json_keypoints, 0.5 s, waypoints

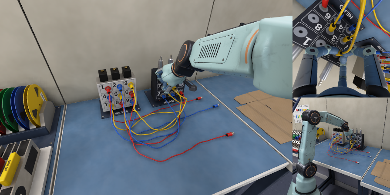R 575 -65 145, 68 1 -73, -12 99 -11, 8, tips 0 -16 135, 9 6 130, -2 8 131. Base. Head -18 38. Camera 76 182 488, 75 -24 -62, -31 -95 0
{"arm": {"points": [493.8, -65.3, 233.0, 577.0, -78.3, 146.4, 573.5, -50.9, 143.4], "thumb": [0.0, -15.9, 135.0], "index": [9.3, 6.3, 130.1], "middle": [-2.5, 8.2, 130.7]}, "base": [0.0, 0.0, 0.000], "head": [-0.314, 0.664]}

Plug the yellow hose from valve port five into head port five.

{"arm": {"points": [493.0, -63.2, 234.0, 577.9, -86.1, 148.8, 571.6, -38.3, 143.5], "thumb": [0.0, -25.0, 132.7], "index": [20.2, 11.9, 131.8], "middle": [-16.3, 12.3, 132.4]}}
